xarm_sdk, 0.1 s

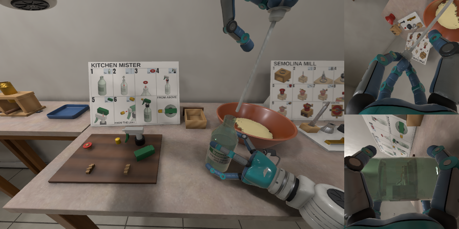R 435 18 68, 35 94 -3, -68 23 -70, 107, tips 0 -60 123, 60 0 123, 0 60 123, -60 0 123. L 425 -3 386, 44 -74 -51, -25 44 -86, 42, tips 0 63 123, 10 0 124, 0 7 110, -10 0 124. Base. Head 26 31. Camera 157 39 330, 77 37 -52, 44 -90 0
right.set_servo_cartesian([434.9, 18.1, 67.6, -92.1, 45.6, -22.0])
right.set_gripper_position(721)
right.move_thumb(0.0, -60.2, 123.2)
right.move_index(60.4, 0.0, 122.9)
right.move_middle(0.0, 60.1, 123.2)
right.move_ring(-59.9, 0.0, 123.1)
left.set_servo_cartesian([424.8, -2.5, 385.7, -120.5, 0.2, -149.6])
left.set_gripper_position(283)
left.move_thumb(0.0, 62.7, 123.4)
left.move_index(9.9, 0.0, 123.8)
left.move_middle(0.0, 7.2, 109.8)
left.move_ring(-10.1, 0.0, 124.0)
base.move(0.0, 0.0, 0.0)
head.move(25.9, 31.0)

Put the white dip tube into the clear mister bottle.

right.set_servo_cartesian([439.7, 27.9, 68.8, -92.2, 45.5, -22.1])
right.set_gripper_position(720)
right.move_thumb(0.0, -60.1, 123.2)
right.move_index(60.0, 0.0, 123.0)
right.move_middle(0.0, 60.0, 123.2)
right.move_ring(-59.6, 0.0, 123.1)
left.set_servo_cartesian([425.0, -2.4, 385.7, -120.5, 0.2, -149.6])
left.set_gripper_position(291)
left.move_thumb(0.0, 62.3, 123.3)
left.move_index(0.0, 0.0, 118.6)
left.move_middle(0.0, 5.8, 111.0)
left.move_ring(2.3, 0.0, 117.0)
base.move(-0.2, 0.0, 0.0)
head.move(25.8, 31.0)
